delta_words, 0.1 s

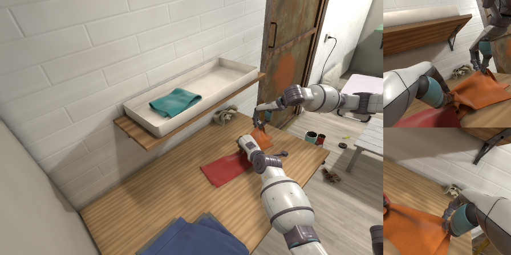R 303 766 954, -17 98 -7, -68 -6 73, 0, tips 26 52 152, 33 72 155, 5 65 153. L 191 770 789, -2 81 58, 44 53 -72, 0, tips 21 -52 152, 25 -72 155, 5 -63 152. Base. Camera 844, -7 61 79, 99 11 0

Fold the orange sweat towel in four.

R left 4 down 6 away 7 tipnear 1 tipright 1t500527488i497476490m502494497 L down 7 near 5 tipaway 2 cw 4 tipright 2t505471486i504524490m502506497 B500500500
